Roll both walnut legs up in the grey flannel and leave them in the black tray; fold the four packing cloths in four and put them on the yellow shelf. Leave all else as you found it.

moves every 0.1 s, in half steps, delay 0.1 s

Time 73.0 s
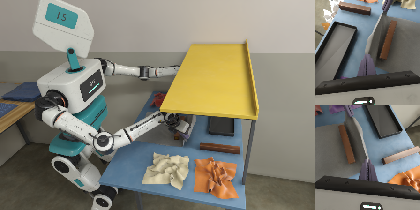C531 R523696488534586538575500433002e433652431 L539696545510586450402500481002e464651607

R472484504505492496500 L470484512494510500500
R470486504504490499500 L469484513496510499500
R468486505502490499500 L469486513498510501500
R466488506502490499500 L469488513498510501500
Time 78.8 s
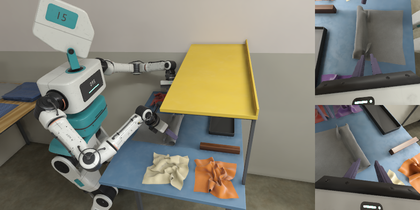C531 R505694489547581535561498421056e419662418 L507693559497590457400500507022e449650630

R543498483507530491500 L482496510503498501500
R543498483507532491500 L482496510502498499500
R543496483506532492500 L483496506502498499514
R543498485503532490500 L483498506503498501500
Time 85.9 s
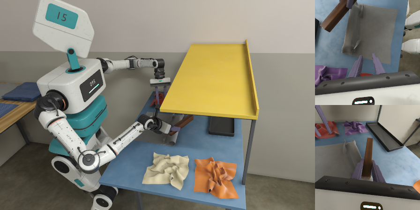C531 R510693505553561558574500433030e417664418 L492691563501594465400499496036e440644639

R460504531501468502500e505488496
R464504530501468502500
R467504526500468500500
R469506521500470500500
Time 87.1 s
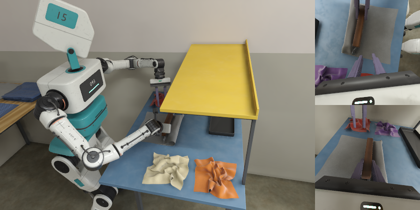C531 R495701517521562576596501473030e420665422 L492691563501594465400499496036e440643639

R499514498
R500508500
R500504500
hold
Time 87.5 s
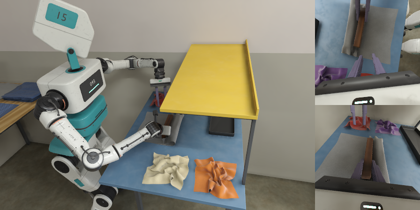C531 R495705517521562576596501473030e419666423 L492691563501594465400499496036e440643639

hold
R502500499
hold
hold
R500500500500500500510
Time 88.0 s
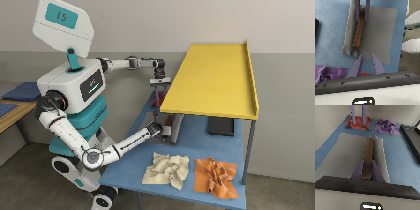C531 R495705517521562576596501473030e419666423 L492691563501594465400499496036e440643639

R500500500500500500509
hold
hold
hold
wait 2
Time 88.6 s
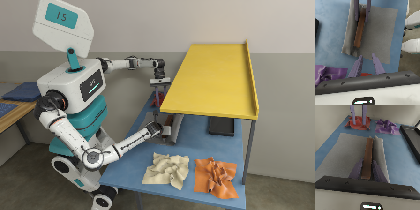C531 R495705517521562576596501473039e419666423 L492691563501594465400499496036e440643639

hold
R499492496
R497484492
R497476492497498499500
R495474493496498499500
R498474494
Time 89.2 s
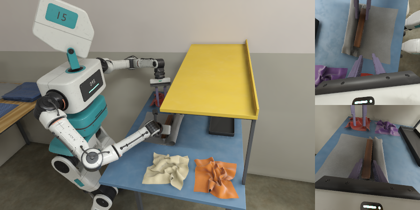C531 R495702515521562576596500474039e419665422 L492691563501594465400499496036e440643639

R499476496496500501540
R503482501492500503540
R508486506489500504540
R517490513487500505540
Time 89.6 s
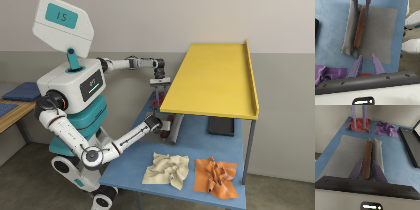C531 R495697515520565573596500474042e421661421 L492691563501594465400499496036e440643639

R526494519486500503540
R525496523486498503537
R524500521486500503500
R526502519486500503500
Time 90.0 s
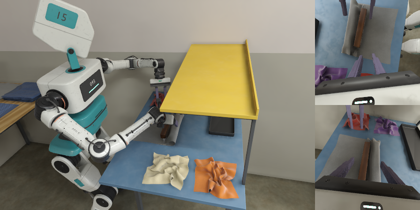C531 R499695518518573566597500474115e429656427 L492691563501594465400499496036e440643639

R523504517487500505500
R520504516489500504500
R518506515490502501500
R514504510492502501500
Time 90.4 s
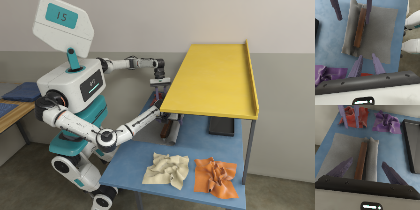C531 R504696522515579559597501475116e435651436 L492691563501594465400499496036e440643639

R509504507494500500500
hold
hold
hold
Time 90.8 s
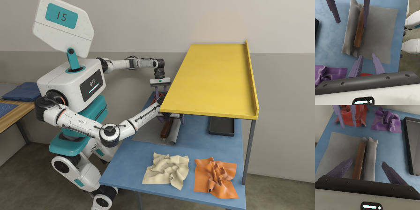C531 R507697524515582555597500474116e437649441 L492691563501594465400499496036e440643639

R500506500e501496497
R501514502
R501522502
R501528504501502502500
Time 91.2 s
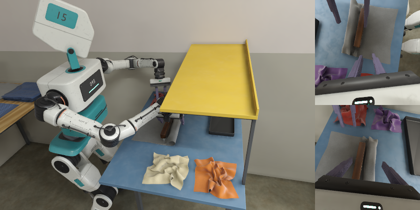C531 R507698524515582555597499474116e438648440 L492691563501594465400499496036e440643639

R503528503
R501526504
R501522502
R501514502
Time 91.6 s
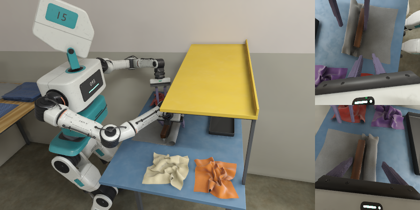C531 R507704525515582555596500473116e437651442 L492691563501594465400499496036e440643639

hold
R500502500
R501500497500500500484
hold
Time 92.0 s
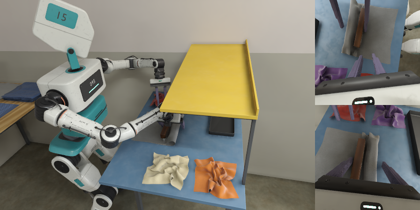C531 R507706525515582555596500473116e437652443 L492691563501594465400499496036e440643639

R500500500
hold
hold
hold
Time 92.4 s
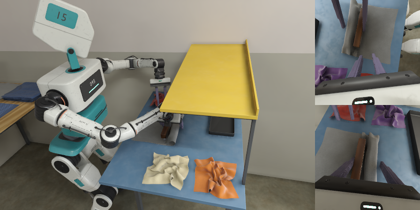C531 R507706525515582556596500473100e437652443 L492691563501594465400499496036e440643639

R500500500500500500489
hold
R500500500500500500487
hold
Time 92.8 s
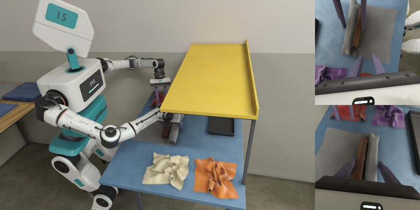C531 R507706525515582555596500473089e437652443 L492691563501594465400499496036e440643639

R502500499500500500489
hold
R500500500
hold
hold
R500500500500500500515
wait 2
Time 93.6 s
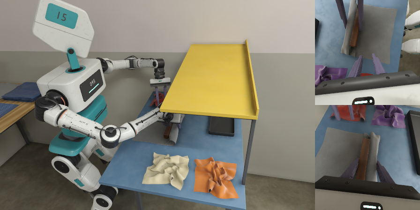C531 R507706525515582556596500473065e437652443 L492691563501594465400499496036e440643639

hold
hold
hold
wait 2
R500490500 L498500501504500499492
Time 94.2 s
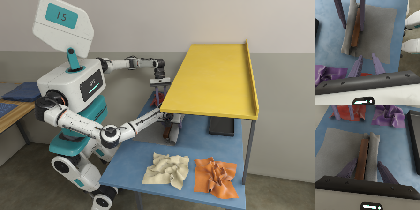C531 R507706525515582555596500473080e437652443 L492691563501594465400499496036e440643639

R499480498 L496502501506502500500
R499468496 L494504502508506499500
R499464496500500500460 L492504503510508499500
R496468495498500501460 L489506504513508500500
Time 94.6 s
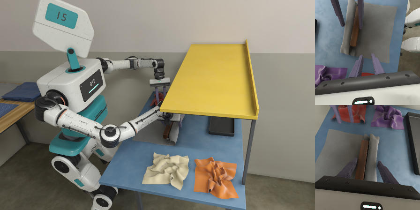C531 R507702525515582555596500473080e437650442 L491692564501595469400500498028e441644638

R493476492496500501460 L485506505513508500500
R480486484488500502500 L481508507513508500500
R464494476482500504460 L479508507512510498500
R448498472479500505475 L477508506512512498500
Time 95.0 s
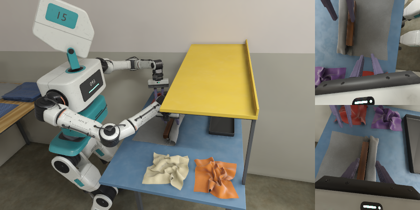C531 R505697522515584552596500473053e438647439 L488693565500598478400500504028e443645637

R432498469479498507500e494482466 L475508507513510500500
R420500466479498507500e493480462 L473510507511510500500
R414500466477500508500 L471510508510510499500
R413500469477500508500 L470512511512510498500
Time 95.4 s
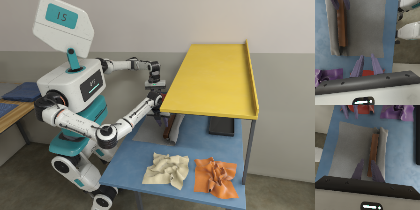C531 R493696517512591540596499473028e436644432 L483694566499599486401501511028e443645636

R416500472479500507500 L472512510513510500500
R420504477479500507500 L473512507509510501500
R421508481479498507500 L473514507506508500500
R421514485479498507500 L471516508506506498500
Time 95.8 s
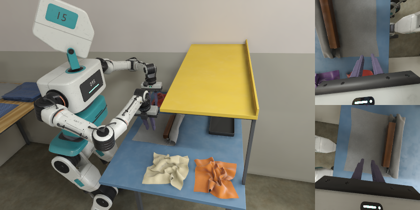C531 R473696510508597523596499473028e435641427 L476697568499600495402500520028e443645637

R421522487479500507500 L471516508504506499500
R428526489479500507500 L475518507504506501500
R442526491482500508500 L479520505504506501500
R462524494486500507500 L484520503
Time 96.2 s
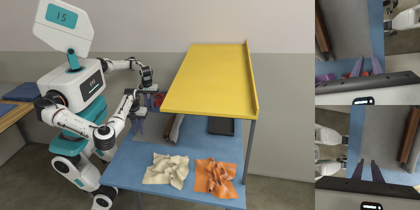C531 R456700507503600508596499473028e436641429 L470701570500600498403501524028e440645639

R480522497491500503500 L492518503502502499500
R491520499 L496518501
R496518499 L497518499
R498514501 L498514501
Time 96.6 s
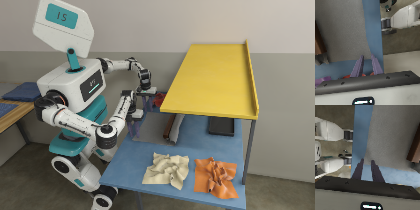C531 R451705506501600500596499473028e436643432 L468705570500600500403500526028e439645639

R500510500 L498510501
hold
hold
hold
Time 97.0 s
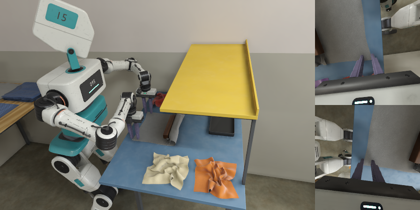C531 R450708506501600500596500473028e436644432 L468707570500600500403500526028e438646639

R502502499 L504502499
R506510498 L508510497
R506512498 L506512498
R504510499 L503510501
R502508499 L501508502
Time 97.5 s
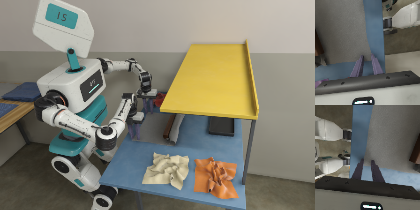C531 R451709505500600500596500473028e436645432 L469709570500600500403500526028e439647639

hold
R502508499498500501494 L502506499500500500494
R506506498 L504506501
R508506497500500500490 L508506499500500500490
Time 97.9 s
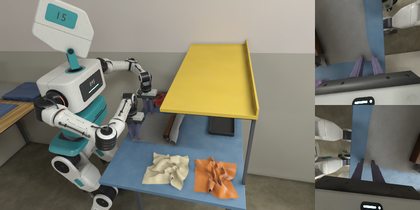C531 R451709505500600500596500473028e436645432 L469709570500600500403500526028e439647639

R509506497500500500490 L510506499500500500490
R508506497500500500492 L508504497500500500491
R508506497 L508504497
R509506497500500500494 L508506497500500500495
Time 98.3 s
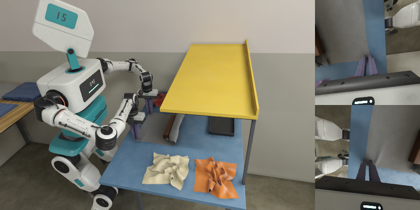C531 R453709505500600500596500473011e436645432 L470709570500600500403500526009e439647638

R511506494500500500495 L508506499500500500495
R507506495 L506504500
R505506496 L504506501
hold
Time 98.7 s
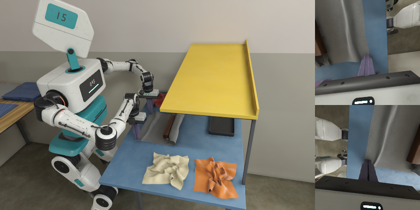C531 R454709505500600501596500474002e436644432 L472709569500600500404500526000e440648637

R501506497498500501495
hold
hold
hold
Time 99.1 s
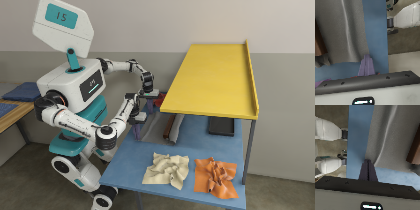C531 R454709505500600500596500474003e436644432 L472709569500600500404500526000e440648637

hold
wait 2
L501492502
L501482502500500500532
L502478499
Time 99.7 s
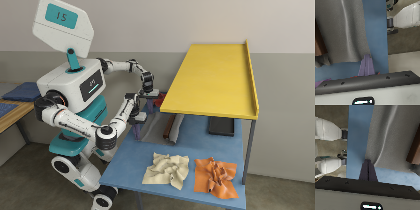C531 R454709505500600500596500474001e436644432 L472709569500600500403500526000e440648637

L506482498
L506490500
L507496502
L504500501
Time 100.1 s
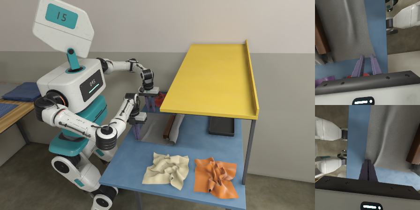C531 R455709505500600500596500474001e436644432 L473705569500600500404500526032e441647637

hold
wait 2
L499502498
L497504497
L495508498
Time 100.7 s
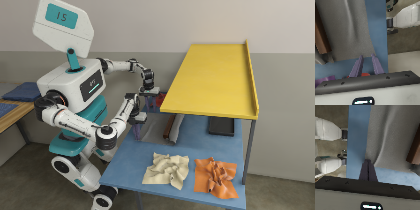C531 R455709505500600500596500474001e436644432 L473705569500600500403500526032e441647637

L494510496
L494510496
L494510496
L495508498
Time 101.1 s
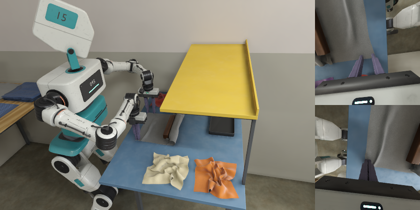C531 R455709505500600500596500474001e436644432 L472706568500600500403500526032e441648637

L497504497503500501500
L497502499
L500502500500500500500
hold
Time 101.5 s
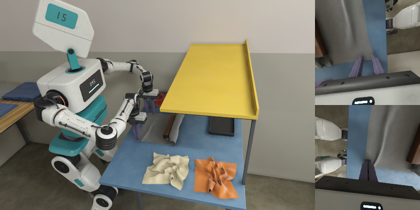C531 R455709505500600500596500474001e436644432 L471707568500600501404500526032e442649636

hold
hold
L501504502
L501510502
L500512500
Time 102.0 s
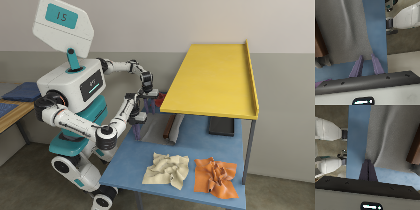C531 R455709505500600500596500474001e436644432 L471708568500600500404500526032e441649636

L500512500
L500512500
L500510500
hold
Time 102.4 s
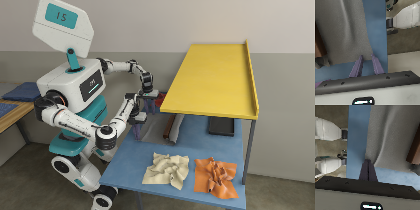C531 R455709505500600500596500474001e436644432 L471709568500600500404500526032e441649636

L500508500
hold
L500506500500500500493
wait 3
L500508500500500500493
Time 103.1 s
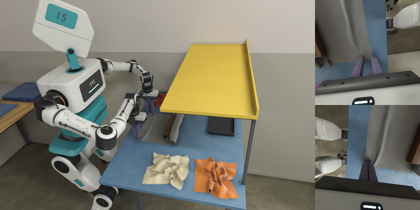C531 R455709505500600500596500474001e436644432 L471709568500600500403500526025e441649636

hold
L500508500500500500493
L500506500
L500506500501500502494
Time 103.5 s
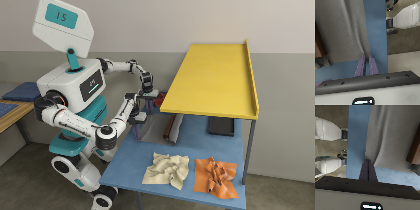C531 R455709505500600500596500474001e436644432 L471709568500600500403500526012e441649636

L500508500501500502494
L500508500500502500495
hold
L498508501
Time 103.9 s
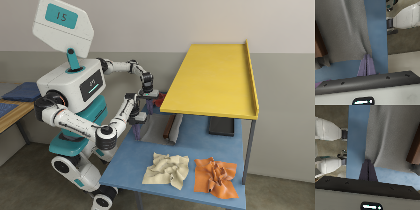C531 R455709505500600500596500474001e436644432 L471709568500600500404500527001e441649636

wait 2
R501504497 L498506501501500502500
R501502497 L498502501
R501496497 L500498500
R501490497 L504492499
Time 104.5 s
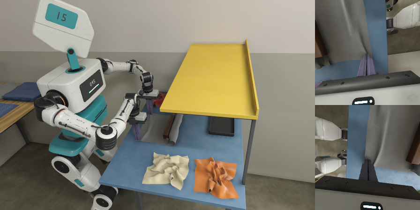C531 R455709505500600500596500474001e436644432 L471709568500600500404500527001e441649636

R504482499502500499500 L508482497
R509478501506500498500 L509478497499498503500
R516472503509500497500 L515474495
R522468503511500496500 L521468495498500501500
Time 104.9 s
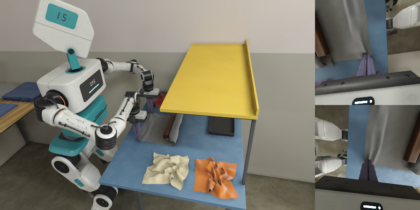C531 R456705505501600502596500473001e436643431 L472706568499600500404499526001e442649635

R529464503513500495500 L525464493496500499500
R530462502514500497500 L527464493496500501500
R534464499514500497500 L530466489494500502500
R532464495513500495500 L531466485492500503500e519488489
